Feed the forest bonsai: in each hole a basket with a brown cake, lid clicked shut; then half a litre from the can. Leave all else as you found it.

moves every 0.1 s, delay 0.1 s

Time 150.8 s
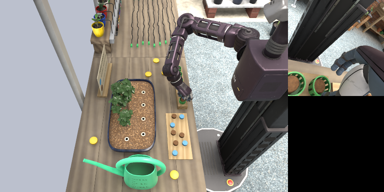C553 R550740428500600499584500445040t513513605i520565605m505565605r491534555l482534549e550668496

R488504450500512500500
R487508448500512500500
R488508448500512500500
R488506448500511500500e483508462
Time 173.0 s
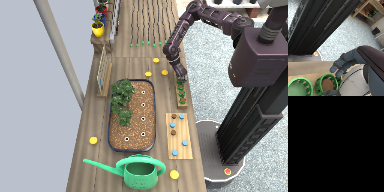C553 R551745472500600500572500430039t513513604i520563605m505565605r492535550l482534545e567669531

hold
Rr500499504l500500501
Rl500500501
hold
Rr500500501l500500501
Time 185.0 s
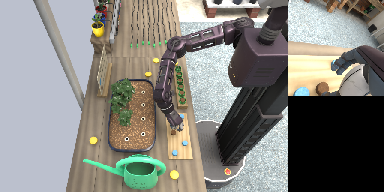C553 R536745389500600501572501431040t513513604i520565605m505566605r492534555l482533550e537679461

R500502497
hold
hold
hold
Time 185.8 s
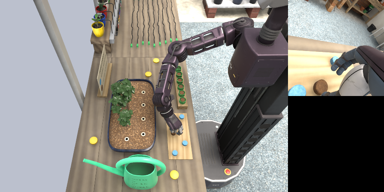C553 R535751388500600500572500430040t513513604i520565605m505566605r492534555l482533550e539684459

R501516499
R501511499
R501506500
hold
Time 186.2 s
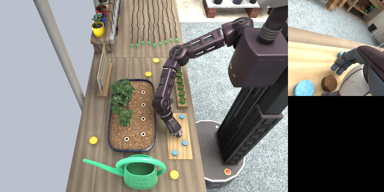C553 R535756388500600500572500431040t513513604i520565605m505566605r492534555l482533550e541687458

hold
Rt500505500i500495500m500495500
hold
Ri500495500
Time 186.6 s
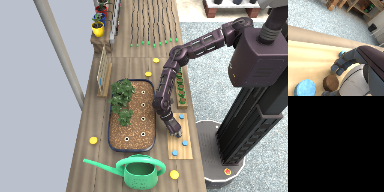C553 R535757388500600500572500431033t513516604i520562605m505562605r492534555l482533550e541687458

Rt500504500i500495500m500495500
Rt500503500i500495500m500495500
Rt500504500i500495500
Rt500504500i500495500m500495500
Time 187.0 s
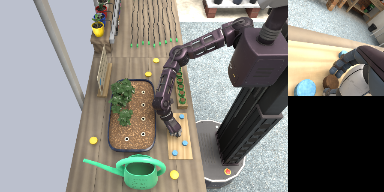C553 R535757388500600500572500431024t513520604i520556605m505557605r492534555l482533550e541687458

Rt500501500i500495500m500495500
Ri500499500m500499500
Rt500506499i499498499m500499499r500500499l500500499
Rt501510498m500499499r500500497l501500498
Rt501510498i500497499m500497499
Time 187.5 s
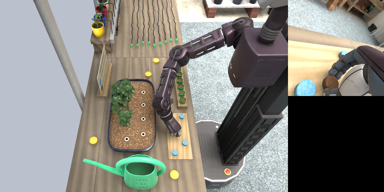C553 R535756388500600500572500431022t513520605i520554605m506556605r492534555l482533549e541687458

Ri500496499m500496499l501500498
Ri500495499r500500498l500500498
Rt500507499r500500498
Rm499495498r500500498l500500498
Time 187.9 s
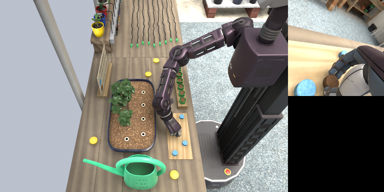C553 R535756388500600500572500431021t513522604i520554605m506556605r492534552l482533547e541687458

R501494499
R500485500t501508498r499501498l500501498
R502475507e491481515
R504469520e489476529
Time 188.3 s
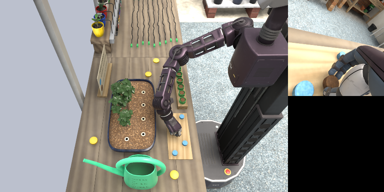C553 R535753388500600500572500431021t513521605i520554605m505556605r492534549l482533545e539684460

R508470534e492477543
R510476546e497481551
R511483552m500497499r500501499l500501500e502484554
R511488555e507486554
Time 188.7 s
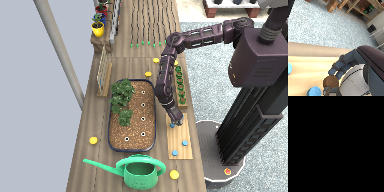C553 R538742403499600500572500430021t513521604i520554605m505556605r491534549l482534544e536675480

R511490556e512488554
R510490556e517489554
R510491556e521490552
R509492555e524491548
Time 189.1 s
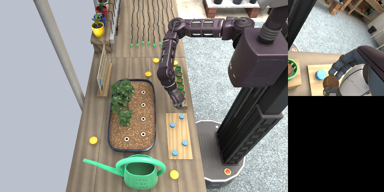C553 R541737426500600499572500430021t513521604i520554605m505556605r491535548l482535544e542670502

R508492555e527489546
R508492555e531489545
R508492555e533489541
R508493556e536491538
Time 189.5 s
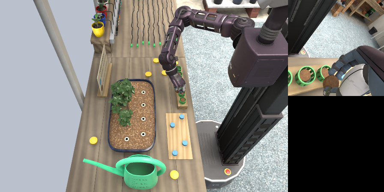C553 R544734448500600499572500430021t513521604i520554605m505556605r491535548l482535544e554666520

R508494556e538491535
R508495556e539493531
R509497555e539493527
R509498556e538494523
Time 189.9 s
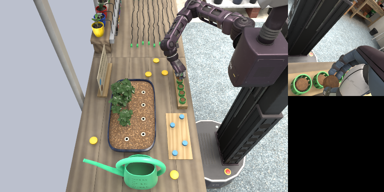C553 R547732471500600499572500430021t513521604i520554605m505556605r491535548l482535544e570663533

R508500552e533493518
R507502546
R506503535
R504503525
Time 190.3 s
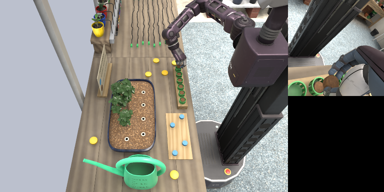C553 R550732492500600499572499430021t513521604i520554605m505556605r491535548l482535544e581661539

R502502514
R501501506
hold
hold
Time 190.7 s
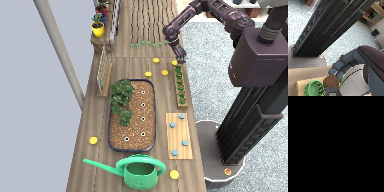C553 R550733498500600500572500430021t513521604i520554605m505556605r491535548l482535544e583661540

hold
R500509498
R501519498
R501523498
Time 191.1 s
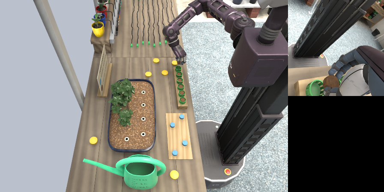C553 R550737497500600500572500431021t513521604i520554605m505556605r491535548l482535544e582662539

R501522499
R500517499
R500512499
R500508499
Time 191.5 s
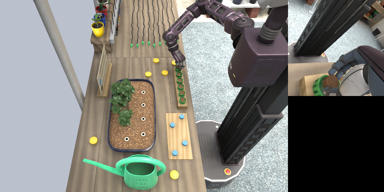C553 R550744497500600500572500430021t513521604i520554605m505556605r491535548l482535544e580665538

R501505499t500506499i499497499m501497499
R501502499t500502500i500499500m500499500
Rt500499500i500501500m500501500
R500500499t500497500i500503500m499503500
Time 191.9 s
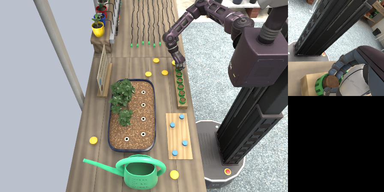C553 R551745497500600500572500431022t513520605i520554606m505556605r491535548l482535544e579666538

Rt500495500i500505500m500505500
Rt500491500i500511500m500509500r500499503l500500501
Rt500495500m500507500r500499504l500498504
Rm500504500r500499503
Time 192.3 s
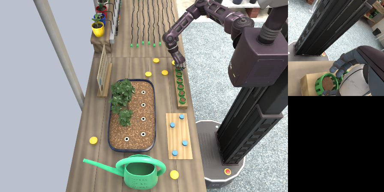C553 R550746497500600500572500431038t513513605i520564606m505564605r491534550l482534545e579666538

Rl500500503
Rr500500502l501500501
Rl501500501
Rl501499502
Rr500500502l500500501
Rl500500501
hold
Rr500500501
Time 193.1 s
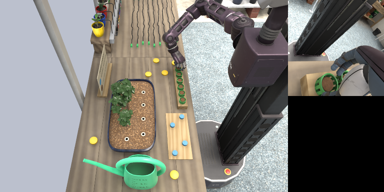C553 R550746497500600500572500430040t513513605i520566605m505565605r492534555l482533550e579666538

R500495499t500495500i499504500m500505500
R501487499
R501481506i500504500
R500481519
R500490531
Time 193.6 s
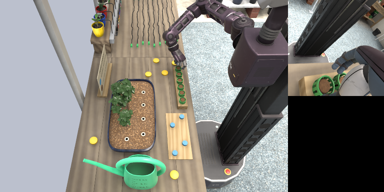C553 R550740499500600500572500431049t513509605i520570606m505570605r492534555l482533550e583663540

R501504539
R499514538
R495520532e493504497
R492519522e488504495
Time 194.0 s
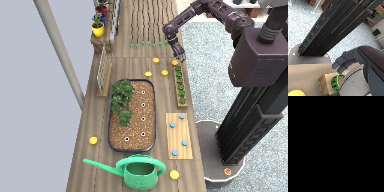C553 R550742514500600499572499430049t513508605i520570605m505570605r492534555l482533550e584664540

R493514515
R497508508
R500503503
hold
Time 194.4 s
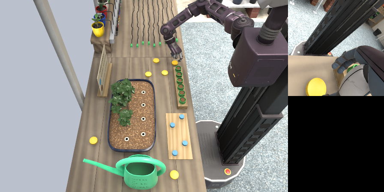C553 R547748520500600500572499430049t513508605i520570605m505570605r492534555l482533550e581666539

R500500499
hold
R500501499
R500508500
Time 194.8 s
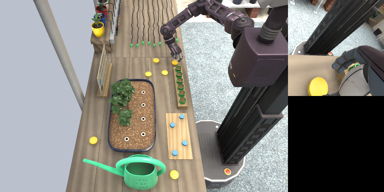C553 R547748520500600500572500430049t513508605i520570605m505570605r492534555l482533550e581666539

R500517500
R500521500
R500521500501500501500
R500517500
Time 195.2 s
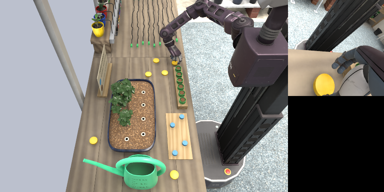C553 R547756520500600500572500430049t513508605i520570605m505570605r492534555l482533550e578669537

R501512500
R501506499
hold
hold
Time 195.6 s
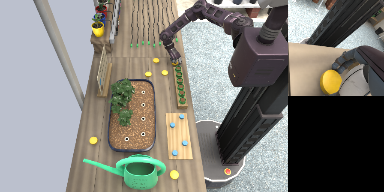C553 R547759521499600500572501431049t513508605i520570605m505570605r492534555l482533550e577671536

Rt500505500i500495500m500495500
hold
Rt500506500m500495500
Rt500504500i500495500m500495500
Rt500504500i500494500m500495500
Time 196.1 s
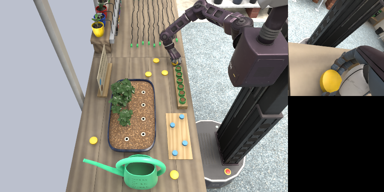C553 R547759521499600500572501431039t513514605i520565606m505565605r492534555l482533550e577671536

Rt500499500m501500500
Rt500501500i500499500m500499500
Rt500508499i499497499m500497499r500500499l500500499
Rt501516497i499495499m500493498r500500497l500500498
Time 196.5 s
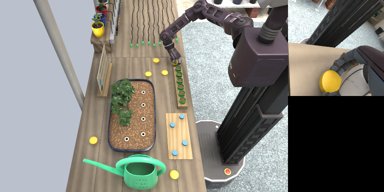C553 R547759521499600500572501431037t513513605i520562606m505563605r492534555l482533550e577671536

Rt501518496i499492498m500492497l501500498
Rm500492498l501500498
Rt501517496i499490498m500491497r500500498l501501498
Rm500491498r500500498
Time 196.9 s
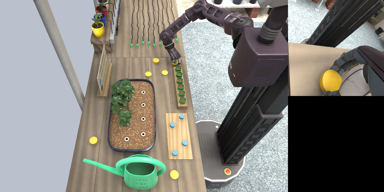C553 R547759521499600500572501431035t513515604i520562605m505563605r492534552l482533547e577671536

Rt501517497r500500498l500500498
hold
Ri499491499r500500498l500500498
R500494499
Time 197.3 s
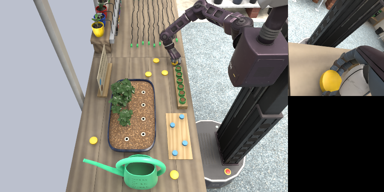C553 R547759521499600500572501431035t513515604i520562605m505562605r492534550l482533545e577671536

R500484499
R504473494r500501498l500501499
R509464485500501500500
R512461474500502500500
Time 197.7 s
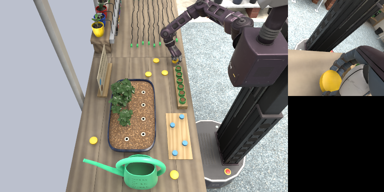C553 R549750518499600501572501430035t513515604i520562606m505562605r492535548l482534544e582666539

R510461465
R505467461
R498474461499499499500e494492499
R495482468
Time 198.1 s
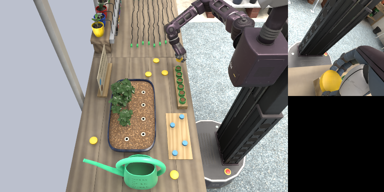C553 R551736504499600501571501430035t513515604i520562606m505562605r492535548l482535544e586662541

R496488476500499499500
R499493485
R500497493
R500499498499500500500
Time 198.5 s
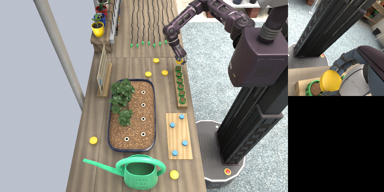C553 R550733497500600501572501430035t513515604i520562606m505562605r492535548l482535544e583661540

hold
hold
R501510499
R501519499t502518497r500501499l500501499
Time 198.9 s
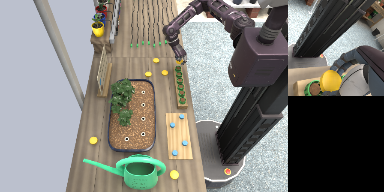C553 R550734497500600500572500430035t513515604i520562606m505562605r492535548l482535544e583661540

R500523499
R500520499
R500516499
R501513499
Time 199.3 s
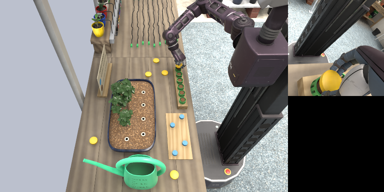C553 R550742497500600500572500430035t513515605i520562606m505562605r492536547l482536543e580665538

R500509499
R500506499t501513497i499493498m500494498
R500503499t500505500i500498500m500498500
Rt500499500i500501500m500501500
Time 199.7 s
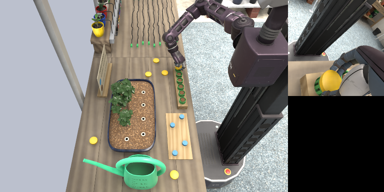C553 R550745497500600500572500430035t513514605i520562606m505563605r492536547l482536543e579666538

Rt500497500i500503500m500503500
Rt500495500i500505500m500505500
Rt500495500i500507500m500506500r500500503l500498502
Rt500498500i499505500m500503500r500499503l501497503
Ri499502500r500498506l500499503
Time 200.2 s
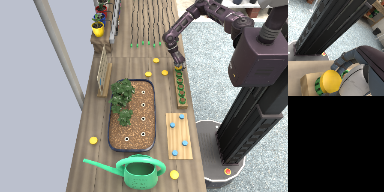C553 R550746497500600500572500430047t513509605i520569606m505569605r492535549l482534544e579666538

Rr500500504l500499502
Rt500501500r500500503l500501503
Rr500500502
Rl500500502
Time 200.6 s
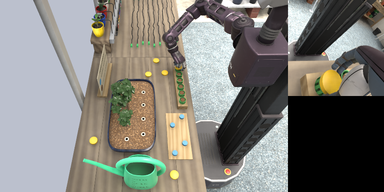C553 R550746497500600500572500430047t513509605i520569606m505569605r492535553l482534547e579666538

Rr500500502
Rr500500502l501499502
R501496499t500504500i500499500m500498500
R501491499t500513498i500495499m500494499r500500499l501500500
R501487500t500510500i500490500m500489500r499500500l500500501
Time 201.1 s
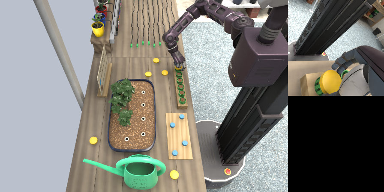C553 R550745497500600500572500430044t513511605i520569606m505568605r492534556l482533550e580665538

R500488500t500511500i500488500m500488500
R500492499t500502500i500490500m500496500r500500501l500500501
Rt500503500m500496500
R501500499t500509497i500494498m500495498r500500499l500500499
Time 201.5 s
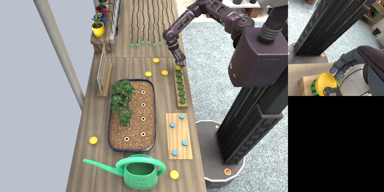C553 R550741497500600500572500430022t513522604i520556606m505557605r491534556l482533550e581664539

R501503499t502526490i498488496m499486495r500500497l500500498
R500505499t500505499i500497499m500498499r500499500l500500499
R500507499t502514495i499492498m500493498r500500499l500500499
R500508499t499486505i501507502m501507503r500500502l500500501
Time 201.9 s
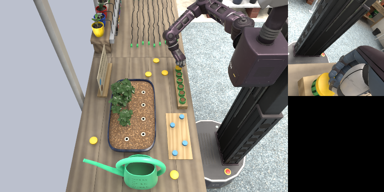C553 R550742497500600500572500430000t513537600i519548603m505549603r492534554l482533549e580665539

R500508499r500500501
R500510500i501509503
R500512500t498486504i501509503m500505503
R500512501t498485504i501506502m500505503
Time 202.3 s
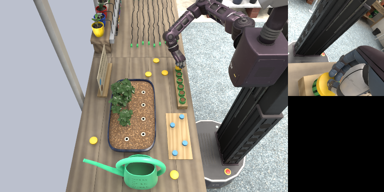C553 R551743497500600500572500430006t514534601i520554605m505551603r492534555l482533550e580665538

Rt498484504i501502500m500506503
R499509501t498482505i500498500m500507504
R499504501t498480505i500497499m500508504
R499499501t498465502i500510499m500523503
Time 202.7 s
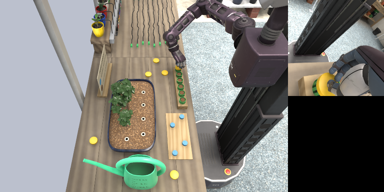C553 R551743497499600500572500430008t514533602i520556606m505551603r492534555l482533550e580665538

R499496500t498459499i500514499m499529501
R500494499t500479498m499524499
R501493498t500501500m500504499
R501496498t501511501m501494499
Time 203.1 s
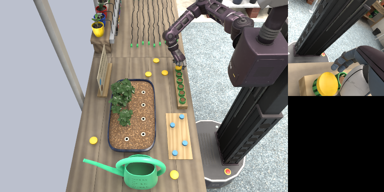C553 R550742497500600500572500430065t512497603i520569605m504579605r492534555l482533550e581665539

Rt500510501m501491500
hold
Rt500503500
hold
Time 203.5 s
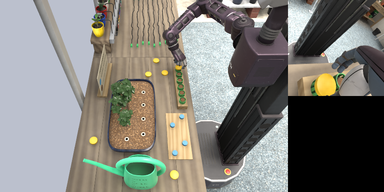C553 R550741497500600500572500430049t512508605i520570605m505570605r492534555l482533550e581664539

R500499499501500499500
R500499499503500497500e492498497
R499499498505499495500
R499499498507499494500
